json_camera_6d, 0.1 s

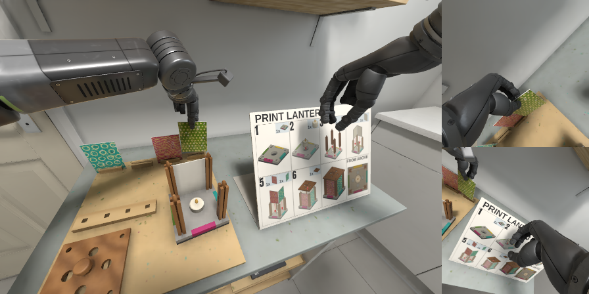R 228 -53 292, -4 82 58, -17 -58 80, 14, tips 15 32 125, 23 61 125, 6 61 125, -10 41 66, -22 39 60. L -91 -74 470, -6 75 66, 6 66 -75, 0, tips 15 -41 124, 23 -53 125, 6 -52 126, -10 -42 56, -22 -42 51. Base. Head -10 21. Camera 397, 4 -81 -58
{"right": {"position": [0.228, -0.053, 0.292], "rotation": [-0.984, 0.066, -0.168, -0.175, -0.575, 0.799], "gripper": 0.014, "thumb": [0.015, 0.032, 0.125], "index": [0.023, 0.061, 0.125], "middle": [0.006, 0.061, 0.125], "ring": [-0.010, 0.041, 0.066], "little": [-0.022, 0.039, 0.060]}, "left": {"position": [-0.091, -0.074, 0.470], "rotation": [0.997, 0.008, 0.082, 0.056, 0.659, -0.750], "gripper": 0.000, "thumb": [0.015, -0.041, 0.124], "index": [0.023, -0.053, 0.125], "middle": [0.006, -0.052, 0.126], "ring": [-0.010, -0.042, 0.056], "little": [-0.022, -0.042, 0.051]}, "base": [0.000, 0.000, 0.000], "head": [-0.182, 0.370]}

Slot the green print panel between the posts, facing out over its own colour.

{"right": {"position": [0.228, -0.052, 0.292], "rotation": [-0.984, 0.066, -0.168, -0.175, -0.575, 0.800], "gripper": 0.014, "thumb": [0.015, 0.033, 0.125], "index": [0.023, 0.061, 0.125], "middle": [0.006, 0.061, 0.125], "ring": [-0.010, 0.041, 0.066], "little": [-0.021, 0.039, 0.060]}, "left": {"position": [-0.092, -0.077, 0.433], "rotation": [0.991, 0.122, -0.062, -0.127, 0.648, -0.751], "gripper": 0.000, "thumb": [0.016, -0.058, 0.117], "index": [0.022, -0.047, 0.122], "middle": [0.005, -0.044, 0.121], "ring": [-0.010, -0.041, 0.056], "little": [-0.022, -0.042, 0.051]}, "base": [0.000, 0.000, 0.000], "head": [-0.182, 0.370]}
